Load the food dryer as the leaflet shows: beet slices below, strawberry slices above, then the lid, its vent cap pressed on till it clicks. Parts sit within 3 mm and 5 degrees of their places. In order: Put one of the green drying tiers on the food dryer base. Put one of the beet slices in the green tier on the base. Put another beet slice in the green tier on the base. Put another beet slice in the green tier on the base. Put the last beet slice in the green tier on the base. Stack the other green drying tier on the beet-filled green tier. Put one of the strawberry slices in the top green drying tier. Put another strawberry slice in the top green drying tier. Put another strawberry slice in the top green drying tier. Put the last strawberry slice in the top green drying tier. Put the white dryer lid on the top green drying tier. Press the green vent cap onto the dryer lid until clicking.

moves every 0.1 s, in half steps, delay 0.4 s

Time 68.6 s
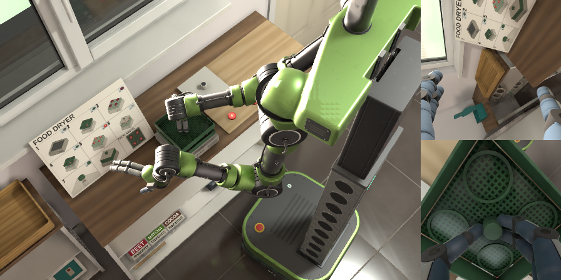C561 R457909494500600500495500400017t500483644i512517646m488517646e540836488 L417862415419554521549583474126t500575645i512426647m488426647e529860409

hold
R504508499
R504518499498500500500
R504524499
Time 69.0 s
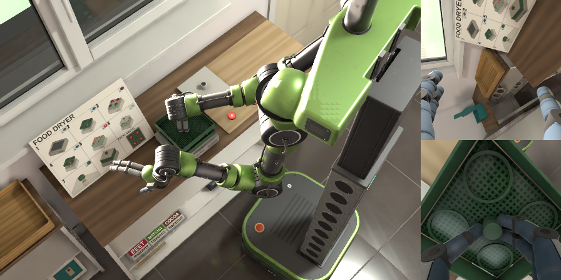C561 R457909494500600500495500400018t500483644i512517646m488517646e540837488 L417862415419554521549583474126t500575645i512426647m488426647e529860409

R502524502
R502520502
R502516502
hold
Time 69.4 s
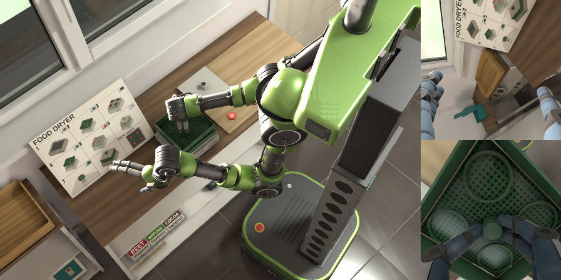C561 R457911494501600499495500400018t500483644i512517646m488517646e540837488 L417862415419554521549583474126t500575645i512426647m488426647e529860409

Rt500507498i500493498m500493498
Rt500502499i500498499m500498499
Rt500499500i500501500m500501500
R504498499t500498500i500502500m500502500
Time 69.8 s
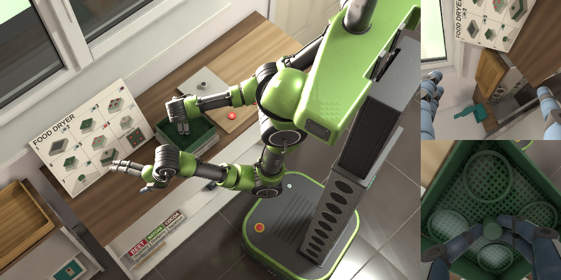C561 R457914494501600499495499400018t500483644i512517646m488517646e539836488 L417862415419554521549583474126t500575645i512426647m488426647e529860409

Rt500497500i500503500m500503500
Rt500496500i500504500m500504500
Rt500495500i500505500m500505500
Rt500495501i500505501
Rm500503501
R502494502
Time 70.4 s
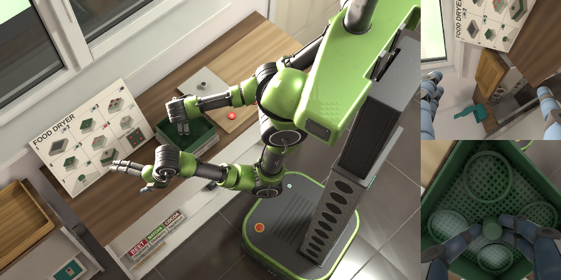C561 R457915494500600499494499400023t500479645i512520646m488520646e539835488 L417862415419554521549583474126t500575645i512426647m488426647e529860409

R502480502i500501500
R507462503t500496500i500504500m500504500
R524442512t500495500i500505500m500505500
R550432525
R583438542
